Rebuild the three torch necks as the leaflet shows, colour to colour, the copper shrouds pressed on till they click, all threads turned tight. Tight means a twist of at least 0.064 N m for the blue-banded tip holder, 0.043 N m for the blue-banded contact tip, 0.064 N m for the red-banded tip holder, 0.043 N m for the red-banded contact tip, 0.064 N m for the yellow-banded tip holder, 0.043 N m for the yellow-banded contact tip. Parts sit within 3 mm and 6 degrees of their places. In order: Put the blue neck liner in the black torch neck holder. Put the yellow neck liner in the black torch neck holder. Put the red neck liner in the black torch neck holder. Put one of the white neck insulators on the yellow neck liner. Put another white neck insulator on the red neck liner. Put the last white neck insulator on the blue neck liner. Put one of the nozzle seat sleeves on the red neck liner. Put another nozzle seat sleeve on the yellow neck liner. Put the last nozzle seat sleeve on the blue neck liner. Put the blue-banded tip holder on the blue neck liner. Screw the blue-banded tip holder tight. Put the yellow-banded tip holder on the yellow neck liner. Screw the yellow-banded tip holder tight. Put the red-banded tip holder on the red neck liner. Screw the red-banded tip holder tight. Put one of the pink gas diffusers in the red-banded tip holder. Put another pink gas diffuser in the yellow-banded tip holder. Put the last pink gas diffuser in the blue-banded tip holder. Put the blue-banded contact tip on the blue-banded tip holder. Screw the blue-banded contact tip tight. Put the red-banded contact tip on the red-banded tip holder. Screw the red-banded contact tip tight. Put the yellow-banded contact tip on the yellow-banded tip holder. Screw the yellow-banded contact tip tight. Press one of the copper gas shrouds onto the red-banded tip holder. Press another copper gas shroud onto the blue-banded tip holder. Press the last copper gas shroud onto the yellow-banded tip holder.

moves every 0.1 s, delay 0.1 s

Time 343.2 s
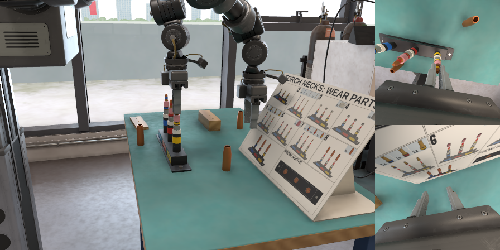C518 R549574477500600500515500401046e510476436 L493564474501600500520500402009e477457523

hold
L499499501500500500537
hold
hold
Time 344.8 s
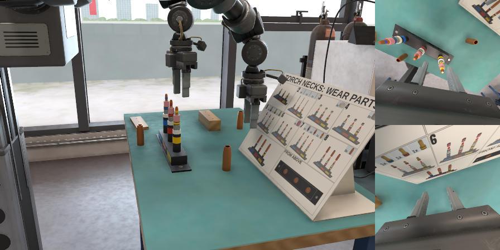C518 R549574477500600500515500401046e510476436 L498551487500600500554500416046e477449537

L524501549500485500500
L525506549500485500500
L526510547501485500500
L526512546501484500500
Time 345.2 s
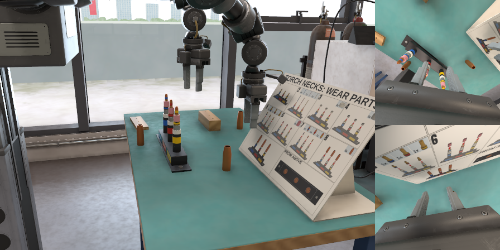C518 R549574477500600500515500401046e510476436 L508553507500600500570500429046e477451551

L527513546500484500500
R496498501500502500500 L528513546500485500500
R489496503500505500500 L529513546500485500500
R478493507500508500500 L529513544500484500500
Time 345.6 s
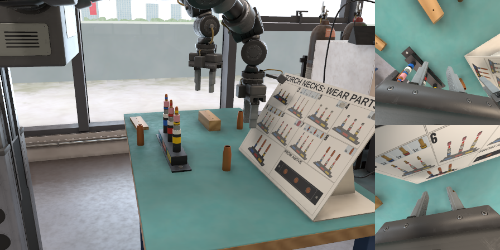C518 R547573477500600500512500401046e510475435 L519558525500600500584500446046e477457560

R466489510500508500500 L529512542500484499500
R455486514500508500500 L527510539501484499500
R449484516500509500500 L523509533501485499500
R448483516500509501500 L516507524500485500500
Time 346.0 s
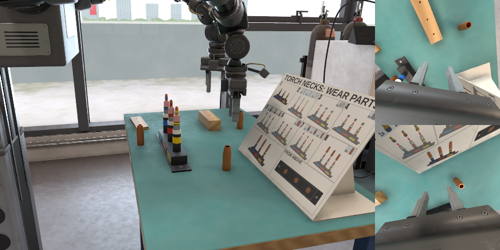C518 R531568482501600500500500400046e510471431 L529562540500600500594500465046e477464563

R447482516500509501500 L511504516500485500500
R447482516500508501500e497486507 L506502508500488499500
R446481516500508501500e496488512 L503501503500493499500
R447480516500509501500e495485514
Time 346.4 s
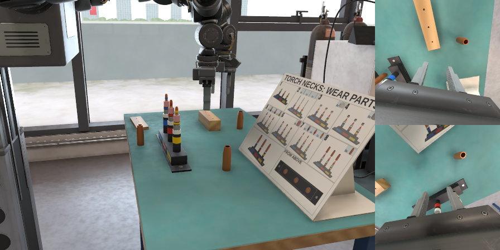C518 R511561488501600500488500401046e510466433 L532564545500600500598500481046e478467563

R447479516500509501500e492479519 L500499500
R447483516500509500500e490480525
R446492517499508501500e489491531
R446504520499508501500e489504536
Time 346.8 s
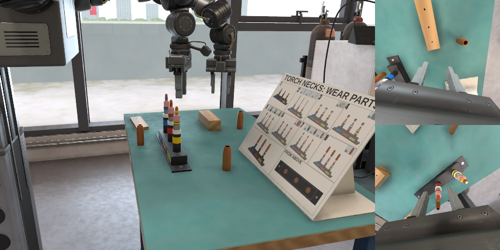C518 R490555495501600500476500403046e506460442 L532563545500600500598500481046e478467563

R449515521500509501500
R454526522500509500500
R458534521500509500500
R463537520500508501500
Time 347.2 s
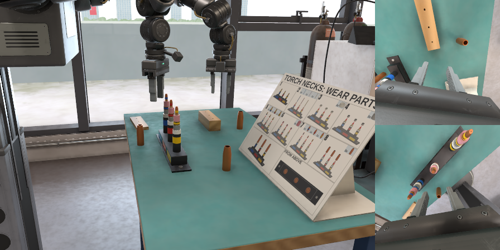C518 R471563503501600500465500406046e501468457 L532564545500600500598500481046e478467563

R467537518500508501500
R473534515500508500500
R480530511501509500500
R488524506501507500500
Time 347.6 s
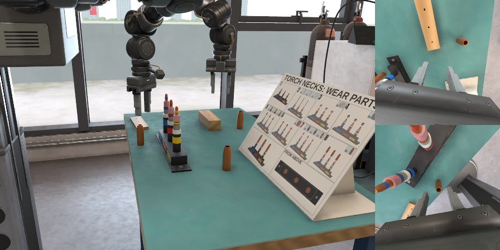C518 R460577509500600499454499411046e495481468 L532564545500600500598500481046e478467563

R495516502
R499510500e499513500
Re500508499
hold
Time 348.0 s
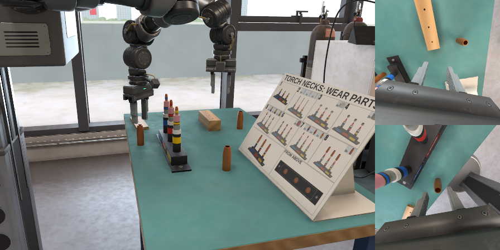C518 R459582510500600500451500413046e495487469 L532564545500600500598500481046e478467563

hold
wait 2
R500507499
R500515498
R499524499
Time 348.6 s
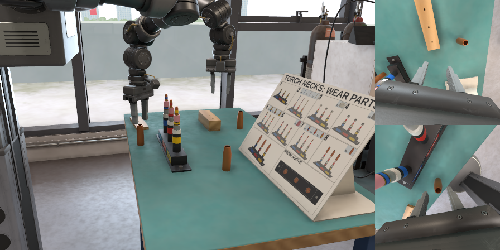C518 R459583510500600500452500412046e494489468 L532564545500600500598500481046e478467563

R500527500
R499526500
R500520500
R500513500
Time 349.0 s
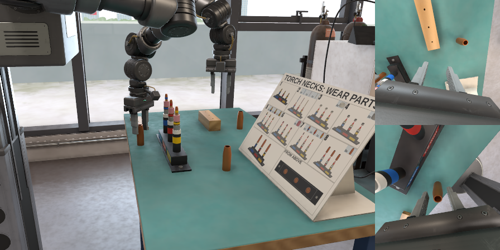C518 R459593510500600500452500412046e493496469 L532564545500600500598500481046e478467563

R500509500
R500504500
hold
hold
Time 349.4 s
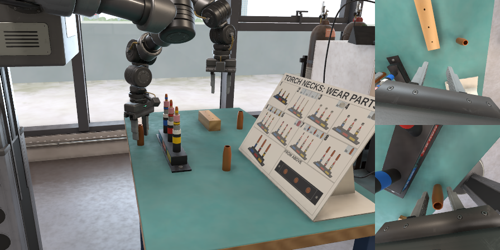C518 R459597510500600500452500412046e493498469 L532564545500600500598500481046e478467563

hold
hold
R500500500500500500468
hold
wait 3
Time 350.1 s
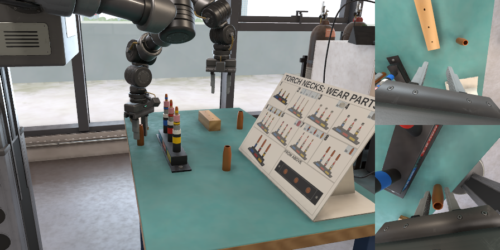C518 R459597510500600500452500413025e493498468 L532564545500600500598500481046e478467563

hold
R500496499
R500491499
R503482496
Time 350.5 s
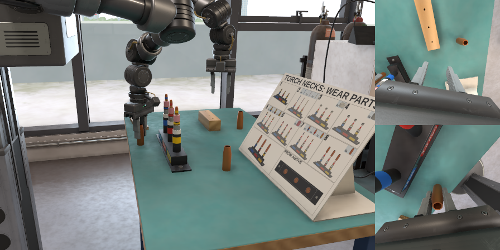C518 R459595509500600500452500413025e493497468 L532564545500600500598500481046e478467563

R507473489
R512463480e516470483
R517457472e520461475
R520454467e522459468
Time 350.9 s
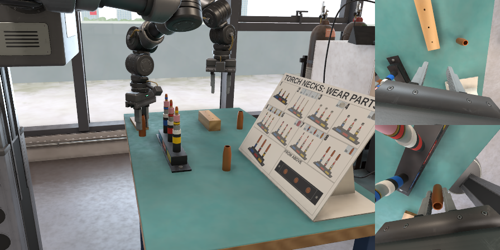C518 R463582503500600500452500412025e499486462 L532564545500600500598500481046e478467563

R521455464
R522455464e515454462
R523456463e511447460
R523457462e508450456
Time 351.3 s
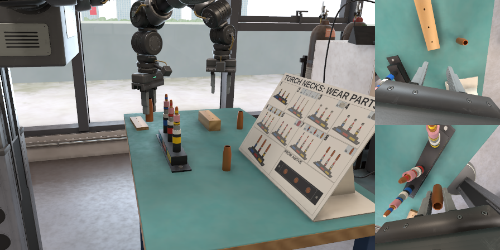C518 R472564489500600500452500412025e506468447 L532564545500600500598500481046e478467563

R525460460
R527464459
R527469459
R525475462
